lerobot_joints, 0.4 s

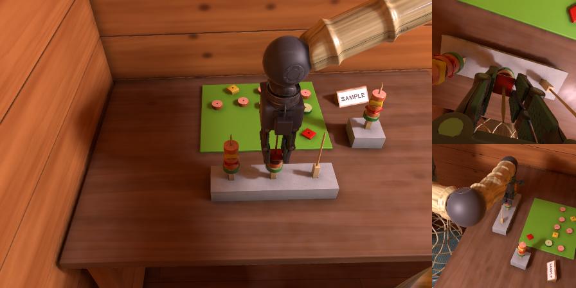R joints 118 40 57 124 101 67 -83, 597 -111 134, 1 0 -100, -36 -93 0, 30. Torso joints 658. Base. Camera 128 192 725, 66 -23 -72, -36 -93 -4
{"j1.pos": 118.2, "j2.pos": 40.0, "j3.pos": 56.9, "j4.pos": 123.8, "j5.pos": 100.7, "j6.pos": 66.9, "j7.pos": -83.3, "grip.pos": 27, "t1.pos": 658.0, "forward.pos": 0.0, "left.pos": 0.0, "turn_left.pos": 0.0}

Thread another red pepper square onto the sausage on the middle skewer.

{"j1.pos": 117.3, "j2.pos": 39.9, "j3.pos": 56.2, "j4.pos": 123.8, "j5.pos": 99.4, "j6.pos": 66.0, "j7.pos": -82.8, "grip.pos": 40, "t1.pos": 657.8, "forward.pos": 0.0, "left.pos": 0.0, "turn_left.pos": 0.0}
